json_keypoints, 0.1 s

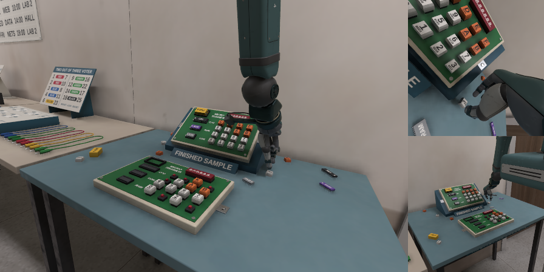R 628 -140 44, 1 -22 -98, 100 4 0, 15, tips 16 26 124, 15 68 126, 6 43 74. Base. Camera 63 -249 272, 82 50 -29, 53 -85 5
{"arm": {"points": [626.6, -113.0, 160.6, 610.4, -140.3, 43.6, 645.0, -138.9, 43.6], "thumb": [15.6, 26.2, 124.3], "index": [14.9, 68.1, 125.5], "middle": [6.4, 43.5, 74.3]}, "base": [0.0, 0.0, 0.000]}

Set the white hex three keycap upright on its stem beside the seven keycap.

{"arm": {"points": [626.7, -112.9, 157.5, 610.5, -140.3, 40.5, 645.1, -138.9, 40.5], "thumb": [15.4, 26.2, 124.3], "index": [14.7, 67.6, 125.4], "middle": [6.3, 43.6, 74.5]}}
